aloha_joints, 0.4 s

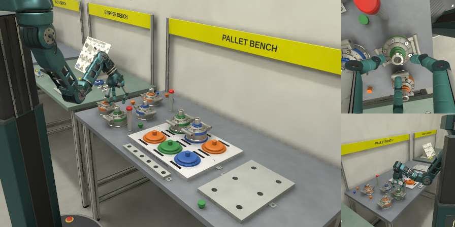R joints -89 23 100 -41 -107 -122, 155 422 119, 0 0 -100, -97 -23 0, 60, tips 0 -39 153, 33 19 152, -33 19 152. Torso joints 773. Base. Camera 990 -950 764, -32 85 -41, 93 36 2
[-1.557, 0.405, 1.737, -0.710, -1.859, -2.123, 0.40, 0.000, -0.039, 0.153, 0.033, 0.019, 0.152, -0.033, 0.019, 0.152, 0.773, 0.000, 0.000, 0.000]

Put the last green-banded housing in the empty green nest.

[-1.558, 0.413, 1.751, -0.715, -1.875, -2.137, 0.41, 0.000, -0.039, 0.153, 0.033, 0.019, 0.152, -0.033, 0.019, 0.153, 0.761, 0.000, 0.000, 0.000]
